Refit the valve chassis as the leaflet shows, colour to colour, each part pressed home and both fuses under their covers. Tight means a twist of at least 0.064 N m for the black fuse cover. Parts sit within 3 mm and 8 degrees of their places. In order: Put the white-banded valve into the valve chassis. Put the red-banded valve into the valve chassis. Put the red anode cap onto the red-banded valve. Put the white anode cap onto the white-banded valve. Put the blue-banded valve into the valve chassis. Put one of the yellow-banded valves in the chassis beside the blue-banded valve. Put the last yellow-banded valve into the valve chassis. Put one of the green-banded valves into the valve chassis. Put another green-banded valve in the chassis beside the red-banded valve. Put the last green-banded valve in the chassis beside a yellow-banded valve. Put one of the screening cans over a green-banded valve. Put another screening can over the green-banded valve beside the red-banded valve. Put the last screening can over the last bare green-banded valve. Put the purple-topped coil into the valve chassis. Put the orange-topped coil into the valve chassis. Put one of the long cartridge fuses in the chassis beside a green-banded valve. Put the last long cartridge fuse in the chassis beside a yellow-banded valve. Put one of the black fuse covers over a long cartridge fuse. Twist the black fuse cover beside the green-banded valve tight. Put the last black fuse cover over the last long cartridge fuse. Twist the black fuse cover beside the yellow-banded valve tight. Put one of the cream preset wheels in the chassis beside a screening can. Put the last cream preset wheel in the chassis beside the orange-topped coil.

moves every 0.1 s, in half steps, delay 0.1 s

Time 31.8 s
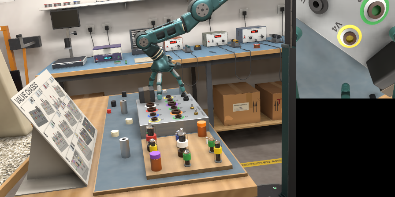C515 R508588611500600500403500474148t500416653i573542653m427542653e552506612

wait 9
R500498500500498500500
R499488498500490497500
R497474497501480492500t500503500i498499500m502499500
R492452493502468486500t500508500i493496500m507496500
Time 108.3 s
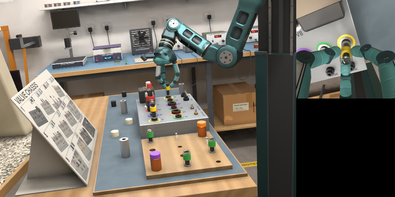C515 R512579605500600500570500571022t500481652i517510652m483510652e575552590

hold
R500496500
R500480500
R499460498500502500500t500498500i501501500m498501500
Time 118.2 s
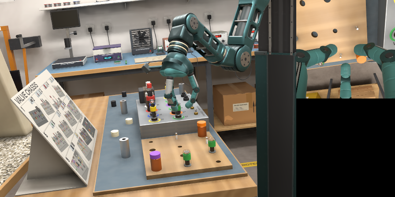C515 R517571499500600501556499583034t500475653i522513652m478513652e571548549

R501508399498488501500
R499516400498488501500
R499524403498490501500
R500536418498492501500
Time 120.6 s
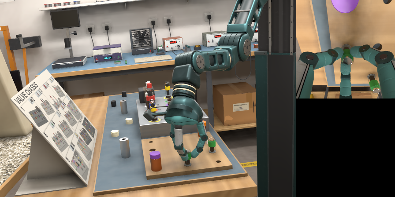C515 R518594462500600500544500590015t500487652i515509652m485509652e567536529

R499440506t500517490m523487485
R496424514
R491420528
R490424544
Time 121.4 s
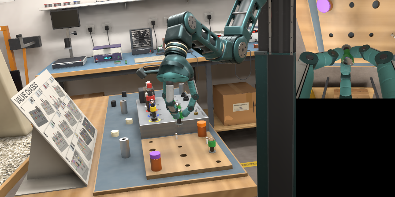C515 R514568477499600499544501590014t500488652i515509652m485509652e564539536

R485486602
R488494602
R490500606
R492500604502502499500
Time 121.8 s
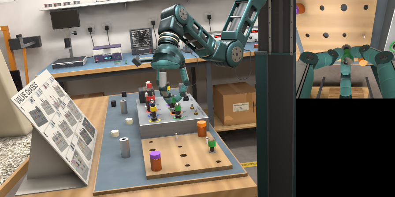C515 R511564499499600499544501590014t500488652i515509652m485509652e564544547

R496500603
R499502604
R502502604
R506502603
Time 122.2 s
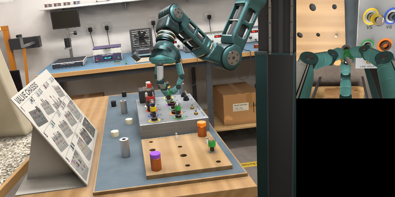C515 R510564519499600499544501590014t500488652i515509652m485509652e566548558

R508504602
R510508602
R513518600503502500500
R514526594i477488485m524488485
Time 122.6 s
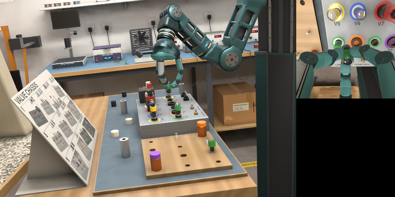C515 R511565542499600499544501590014t500488652i515509652m485509652e569551569

R514540578i476488485m524488485
R511552558i476488485m524488485
R506550533t500516491i476488485m524488485
R503540513i476488485m524488485
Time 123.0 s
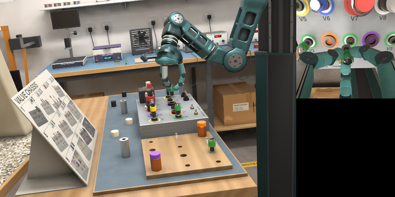C515 R514574562499600499545501589014t500488652i515508652m485509652e577554576

R501524502i476488485m524488485
Ri476488485m524488485
R500500500i476488485m524488485
Ri476488485m524488485
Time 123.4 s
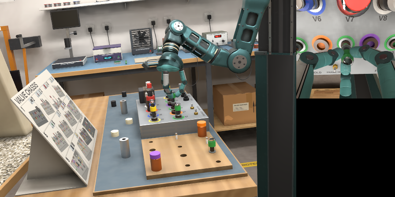C515 R515579564499600500545500589014t500488652i515508652m485509652e580555576

Ri476488485m524488485
R502504499499500498500i476488485m524488485
R502510496i476489485m524488485
R502514499i476489485m524488485
R500516500i476489485m524488485
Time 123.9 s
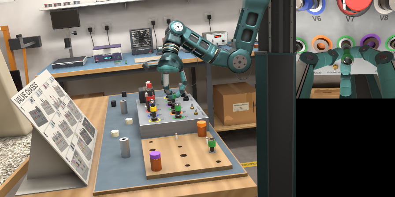C515 R515580564500600499545501589014t500488652i515508652m485509652e580555576

R500516500i476489485m524488485
R502518499502500499500i476489485m524489485
R502522499i476489485m524489485
R500524500i476489485m524489485
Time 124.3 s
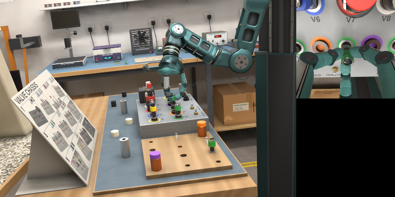C515 R515582564500600500545500589014t500488652i515508651m485508651e581555576

R500524500i477489486m524489486
Rt500517490m522487486
hold
hold
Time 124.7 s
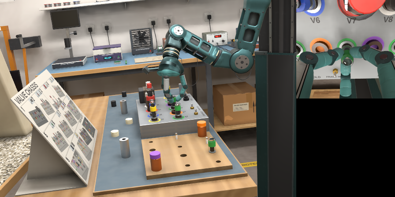C515 R515584563499600500545500589014t500488651i514508651m485508651e582556576

R501508502
R501500502t500513493i483490490m517490490
R501498502t500505498i494496497m506496497
Rt500499500i499500500m499500500
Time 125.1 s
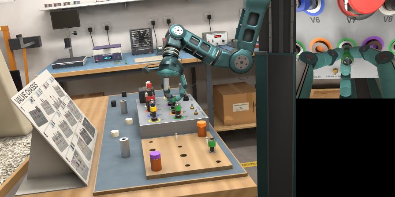C515 R515583563500600500545500589014t500488651i515508651m485508651e581556576

Rt500499500i501500500
Rt500499500i501501500m499501500
Rt500498499i502501499m499501499
Rt500494500i504502500m496502500
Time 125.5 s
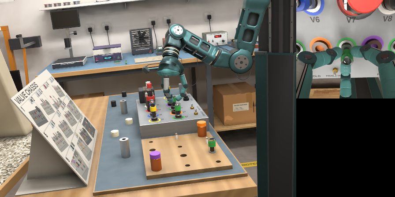C515 R515583563500600500545500589018t500485652i516509652m484509652e581556576

Rt500491500i505503501m495503501
Rt500493500i503502501m496502501
Rt500497500m499501501
R500496500
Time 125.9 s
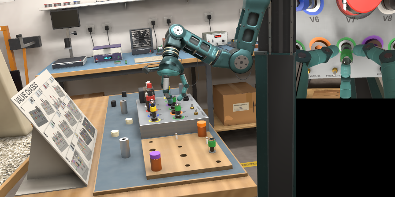C515 R515583564500600500545500589031t500477652i521512652m479512652e581556576

R500482500
R499466498t500498500i501501500m499501500
R501460494
R505462483
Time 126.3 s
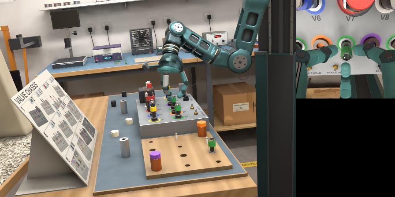C515 R515579563500600500545500589031t500476652i521512652m479512652e580555576

R512470457
R519478431
R522486413500498500500
R525492403
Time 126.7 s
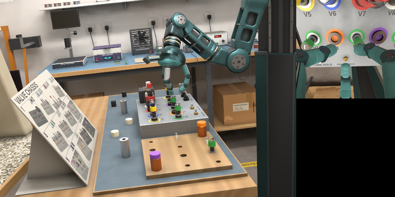C515 R517573555500600500545500589034t500474652i522513652m478513652e578555573

R527494399499498498500
R527496399497498500500
R526498402498498501500
R526500402498498501500
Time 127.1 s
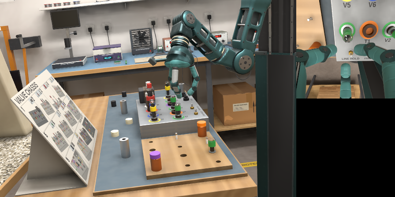C515 R523571533501600500544500590034t500474652i522513652m478513652e579555566

R526500402
R527500399499496498500
R527504399
R526508402498498501500
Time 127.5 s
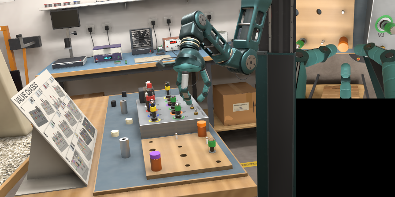C515 R529571511501600500542499591034t500474652i522513652m478513652e579553557

R525514403498498501500
R526524407
R521536421
R515546439498498501500
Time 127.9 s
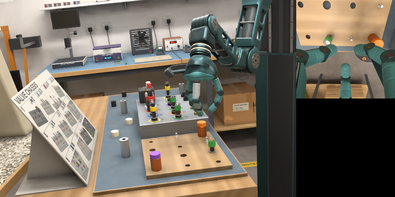C515 R535575490501600501541499591034t500474652i522513652m478513652e579551548

R508546465
R504540486
R502524499
hold
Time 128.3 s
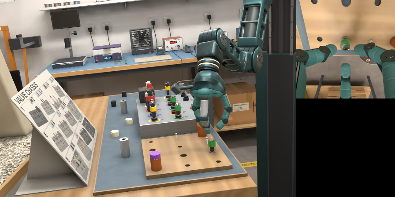C515 R537584480500600501540499592034t500474652i522513652m478513652e581550545

hold
hold
R500522500
R500542500t500501500i498499500m502499500
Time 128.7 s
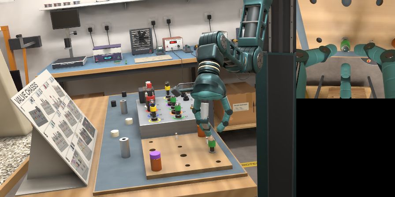C515 R537585481500600500540500592034t500474652i522513652m478513652e581551546

R502546499t500504500i496498500m504498500
R502536499
R500520500t500504500i496498500m504498500
Rt500504500i496498500m504498500
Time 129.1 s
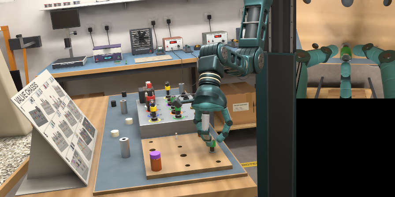C515 R537594480500600500540500592028t500477652i519511652m481511652e583552548

R500500500i496498500m504498500
Rt500504500i496498500m504498500
Rt500504501i496498500m504497500
Ri501500500m501500500
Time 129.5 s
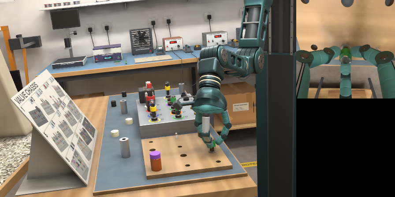C515 R537595480500600500540500592019t500482652i515509652m484509653e583552548

Rt500503498i494497497m506496497
Rt500510494i485491491m515491491
Rt500516490i476487485m523487484
Rt500517490i476487484m524486484
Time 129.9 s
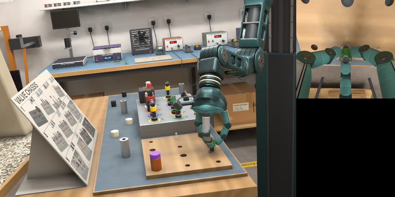C515 R537595480500600500540500592016t500483652i514508652m486508652e583552548

Ri477487485m523487485
Rt500516491
hold
R500496500
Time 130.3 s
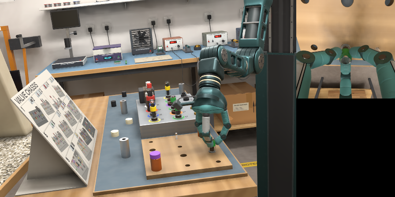C515 R537595480500600500540500592015t500484651i514508652m486508652e583552548

R500482500
R500464500
R499440506
R497422513
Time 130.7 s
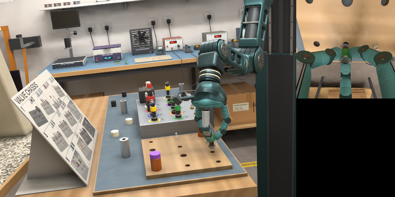C515 R537589480500600500540500592015t500484651i514508652m486508652e583551547

R493418529
R489424547500504500500
R485436564500508500500
R482450579502514499500
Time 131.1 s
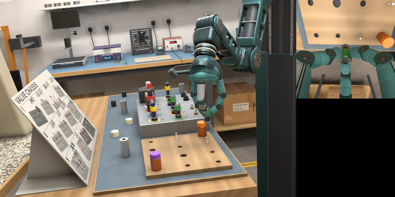C515 R535572488499600499542501591015t500484651i514508652m486508652e580550546

R480464590502520499500
R479478599502524499500
R478490603502526499500
R477496606502526499500
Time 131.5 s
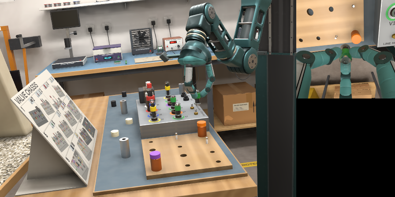C515 R531565508500600499555501583015t500484651i514508652m486508652e578552553

R477500606502526499500
R476502604503524500500
R476502604503526500500
R476502604502532499500
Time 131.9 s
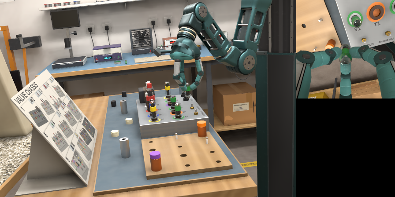C515 R527564528500600499568501573015t500484651i514508652m486508652e580554562

R478500603502534499500
R479500604503534500500
R478502603503534500500
R476504601502534499500
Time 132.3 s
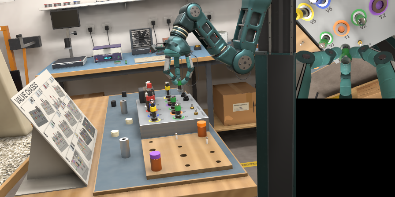C515 R521564554500600499586501551015t500484651i514508652m486508652e580555570

R477506596502536499500
R479508592503536500500
R480516590503532500500
R481526588501528502500
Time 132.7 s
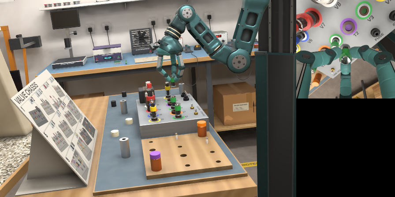C515 R516566575500600499596500527015t500484651i514508652m486508652e579555576

R483540578501522502500
R486550563503516500500
R492550535503510500500
R497542513501506502500
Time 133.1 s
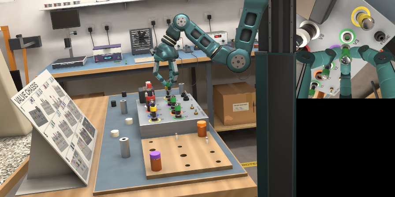C515 R513575590500600499599500512015t500484651i514508652m486508652e582555580

R500524503
hold
hold
hold
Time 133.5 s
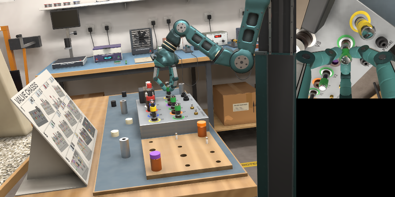C515 R513579591500600499600500510015t500484651i514508652m486508652e585556579

R502506499502500499500
R502512499
R502514499
R502516499
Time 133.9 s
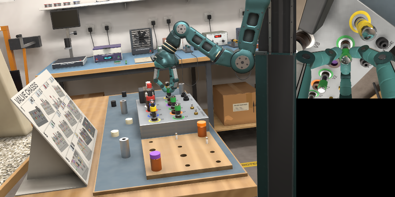C515 R513581591500600500600500510015t500484651i514508652m486508652e585556579

R500516500
R500520500
R500524500
R500524500
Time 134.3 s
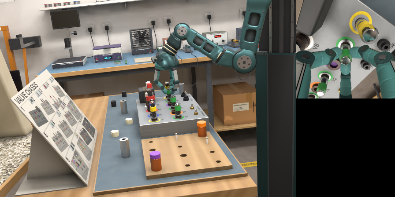C515 R513583591499600500600501510014t500484651i513508651m487508651e587557579

R500524500
hold
hold
R500520500
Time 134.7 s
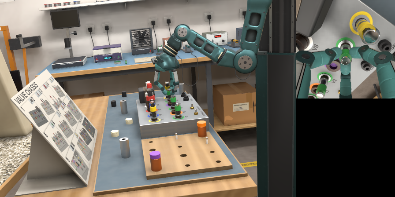C515 R513584591499600500600501510014t500484651i513508651m487508651e587557578

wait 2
R500510500
R500502500t500512494i483490490m517490490
R500502500t500504498i494496497m506496497
Rt500499500i501500500m499500500
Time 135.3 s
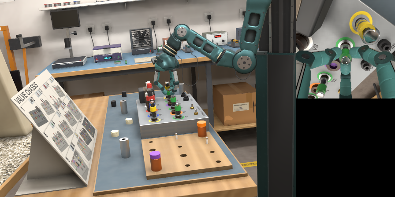C515 R513583591500600500600500510015t500484651i514508651m486508651e587557578

Rt500499500
Rt500499500i501501500m499501500
R500502500t500498500i501501500m499501500
Rt500497500i502501500m498501500
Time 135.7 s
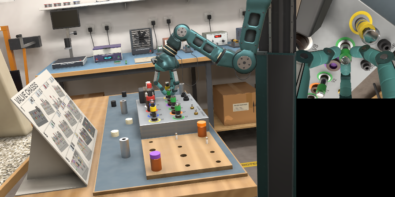C515 R513583591500600500600500510019t500482651i515509652m485509652e587557578

Rm498501499
Rt500499500i502501500m498501500
Rt500499500i503502500m497502500
R500496500t500498501m497502501
R500480500
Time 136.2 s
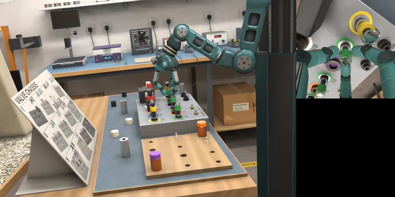C515 R513584591500600500600500510025t500479651i518510652m482510652e587557578

R499458498t500495501i504502501m496502501
R496430495500496500500t500494501i506503501m495503501
R494412487500492500500m495503500
R486416467500488500500t500497500m497502500
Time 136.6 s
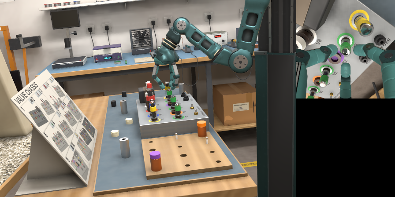C515 R513574591500600500599500511034t500474652i522513652m478513653e582556580

R477432446499484498500
R469458423500478497500
R462482408502474499500
R460494399500472500500
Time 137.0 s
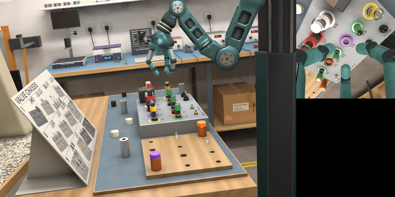C515 R508560580500600501597500523041t500471652i525514653m475514653e569551578

R460498399497474500500
R458500400497478500500
R459502402498482501500
R460500399498482501500
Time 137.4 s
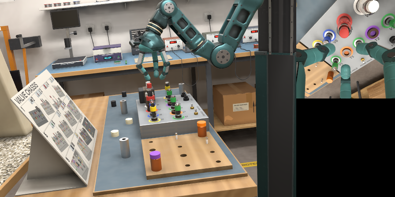C515 R499559558501600501591499542041t500471652i525514653m475514653e561547570

R460500399498482501500
R458500400498482501500
R457500399498482501500
R458500400498484501500
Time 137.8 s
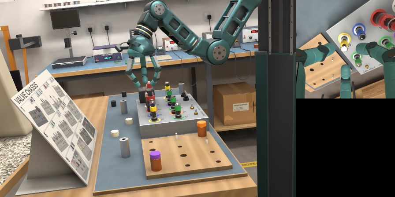C515 R490559535501600501584498554041t500471652i525514653m475514653e554542560

R458500400498488501500
R458500400498490501500
R458502400497488503500
R460512406498488504500
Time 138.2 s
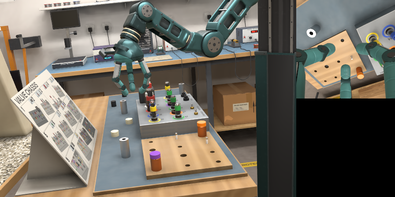C515 R481559513502600501578498562041t500471652i525514653m475514653e547532548

R464526414500492503500
R473550434498494501500
R480566457
R488564479497496503500
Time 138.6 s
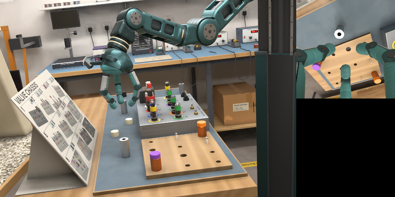C515 R474563496501600501574498567041t500471652i525514653m475514653e542521538

R493548495
R498526504
hold
R498502501
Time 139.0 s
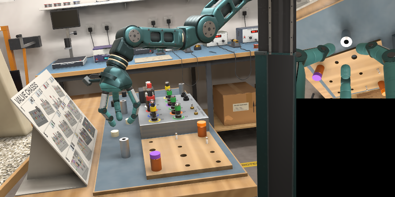C515 R473576491501600500572499569041t500471652i525514653m475514653e542520537

hold
hold
hold
R501510502e500512500
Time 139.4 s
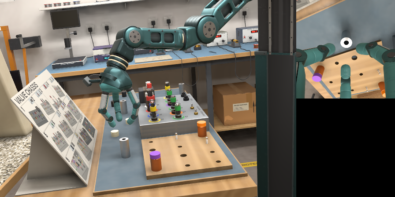C515 R472576491500600500572500569041t500471652i525514653m475514653e542520538

R501526502e500528500
R500540500e500538500
R499542498e499540498
R500534500e499536498
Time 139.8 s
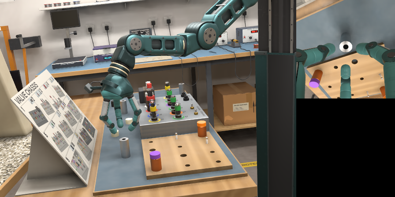C515 R472583492500600500572500569041t500471652i525514653m475514653e542525538

R500518500e500522500
hold
hold
hold
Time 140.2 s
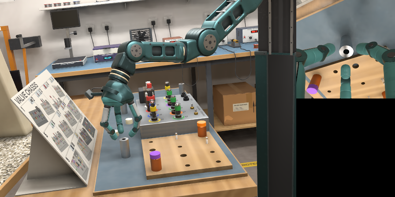C515 R472586492500600500572500569041t500471652i525514653m475514653e542530538

hold
R503518500
R503534500t500503500i497498500m503499500
R503536500t500505500i495497500m504497500
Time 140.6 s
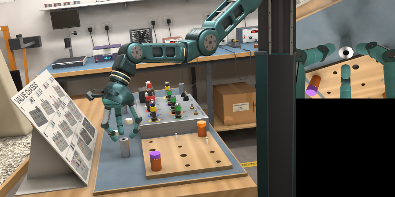C515 R473588492501600500572500569041t500471652i525514653m475514653e542530538

R501526502t500505500
R501516502t500505500i495497500m505497500
Rt500505500i495497500m505497500
Rt500505500i495497500
